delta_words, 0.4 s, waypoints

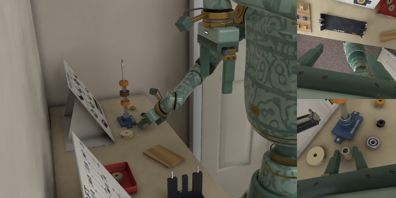R -52 643 1326, -62 65 44, 58 0 81, 32. L 139 252 731, -1 100 1, -24 -1 97, 110. Base. Camera 671, -2 37 93, 100 4 0

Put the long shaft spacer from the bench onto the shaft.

R up 7 close 24 L right 0 B500500500
